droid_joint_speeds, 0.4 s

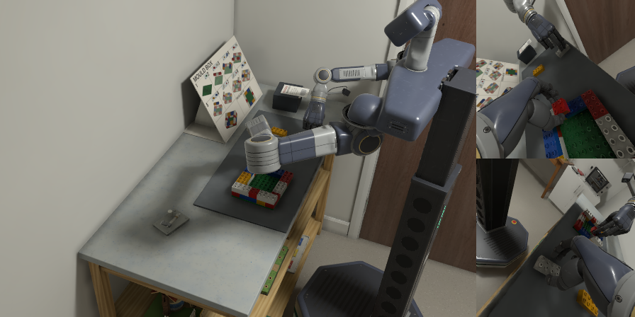R joints 61 64 -97 93 100 -76 -81, 380 -166 50, 0 0 -100, -34 94 0, 38, tips 15 20 125, 24 74 126, 6 74 125, -10 40 66, -21 39 59. L joints 49 87 -112 99 110 -38 -45, 426 102 80, 0 0 -100, -17 98 0, 27, tips 15 -26 125, 24 -67 125, 7 -67 126, -10 -43 56, -22 -42 51. Torso joints 604. Base. Camera -300 1441 1269, 43 -66 -62, -83 -56 3

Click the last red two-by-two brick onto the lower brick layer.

[0.00, 0.01, 0.01, 0.00, 0.01, -0.01, 0.01, 0.60, 0.000, 0.000, 0.000, 0.000, 0.000, 0.000, 0.000, 0.000, 0.000, 0.000, 0.000, 0.000, 0.000, 0.000, 0.000, -0.02, 0.02, -0.05, 0.01, 0.03, 0.05, -0.03, 0.88, 0.000, 0.000, 0.000, 0.000, 0.000, 0.000, 0.001, 0.002, 0.000, 0.000, 0.000, 0.000, 0.000, 0.000, 0.000, -0.004, 0.000, 0.000, 0.000]
